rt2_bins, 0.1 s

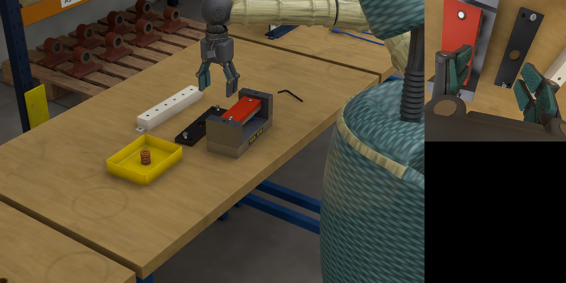R 775 -141 150, -1 1 -100, 94 33 0, 76. Base. Camera -605 1041 1051, 66 -55 -51, -65 -76 -3

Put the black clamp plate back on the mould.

0 140 132 119 127 127 130 82 128 128 128
